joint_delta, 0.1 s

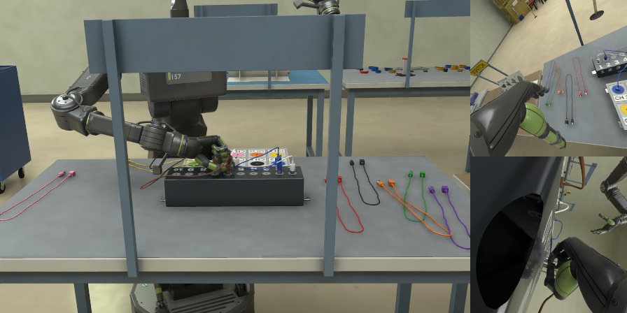R joints 58 40 -75 86 -47 30 35, 560 -36 92, 75 50 -43, -53 84 5, 0, tips 13 38 104, 18 59 108, 7 45 63, -10 44 55, -22 42 50. L joints 100 83 -64 115 87 -91 31, 404 384 345, 0 0 -100, -100 0 0, 96, tips 15 12 123, 21 -106 124, 4 -106 125, -13 -107 122, -28 -104 102. Torso joints 455. Base. Camera 1709 -481 530, -88 35 -31, 38 93 -2

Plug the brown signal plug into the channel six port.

R498499497496498502499501t505514492i504483490m500500500r500500500l500500500 L500498500498499499500500 B500500500
